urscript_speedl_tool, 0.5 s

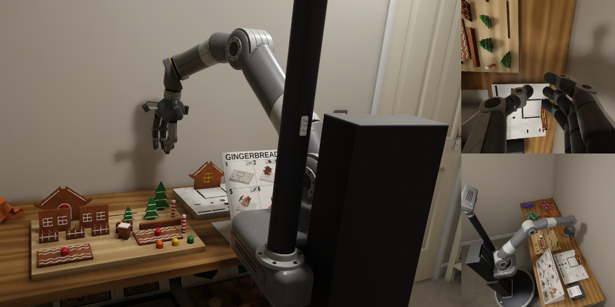R -208 365 1385, -10 99 7, -44 -11 89, 17, tips 0 -21 176, 30 19 178, 0 19 178, -30 19 178. Base. Camera 594, 2 26 96, 100 -7 0

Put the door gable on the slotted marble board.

speedl(in_tool([0.264, -0.067, -0.002, 0.00, 0.09, 0.01]), a=5)
rq_move(226)
set_thumb([0.000, 0.000, 0.000])
set_index([0.000, 0.000, 0.000])
set_middle([0.000, 0.000, 0.000])
set_ring([0.000, 0.000, 0.000])
set_base([0.000, 0.000, 0.000])
